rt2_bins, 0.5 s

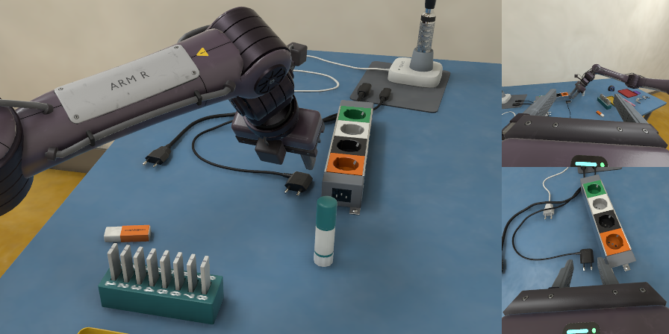R 705 -267 69, 45 39 -80, 65 -76 0, 46. L 468 132 358, 37 -93 -7, -93 -37 4, 110. Camera 307 -938 536, 38 76 -53, 89 -45 -1

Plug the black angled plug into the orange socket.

0 139 134 94 127 130 128 149 128 128 128 128 128 128 0
